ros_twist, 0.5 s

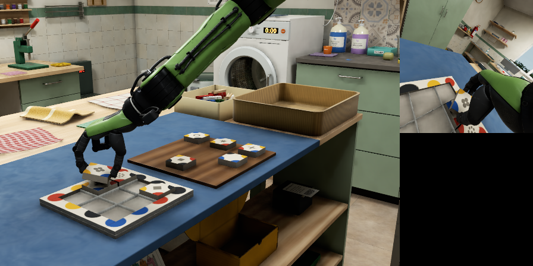R 340 -587 59, 11 -15 -98, 71 -68 18, 48, tips 15 15 124, 24 78 125, 7 79 125, -10 43 56. Base. Camera 739 240 411, -60 -74 -29, -77 63 0

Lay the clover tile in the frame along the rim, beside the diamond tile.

twist: {linear: {x: 0.119, y: 0.121, z: 0.006}, angular: {x: 0.27, y: 0.10, z: -1.13}}
gripper: {position: 0.034}
thumb: {thumb_x: 0.000, thumb_y: 0.000, thumb_z: 0.000}
index: {index_x: 0.000, index_y: 0.000, index_z: 0.000}
middle: {middle_x: 0.000, middle_y: 0.000, middle_z: 0.000}
ring: {ring_x: 0.000, ring_y: 0.000, ring_z: 0.000}
cmd_vel: {linear: {x: 0.000, y: 0.000}, angular: {z: 0.000}}
